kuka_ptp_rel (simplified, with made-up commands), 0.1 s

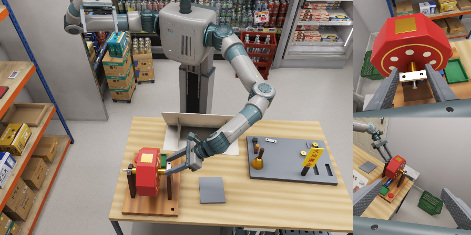R joints 91 53 -29 128 -86 90 24, 511 -198 610, 66 56 -51, 72 -66 20, 128. L joints 79 49 -80 67 -56 58 -60, 789 295 233, 33 -69 -65, -91 -43 0, 57. Torso joints 806. Base. Camera 1337 666 1216, -60 -35 -72, -48 88 -3

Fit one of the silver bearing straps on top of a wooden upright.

L: PTP_REL {A1 -0.22, A2 -0.03, A3 0.03, A4 -0.02, A5 0.00, A6 -0.14, A7 -0.14}
L: GRIP(47.9)
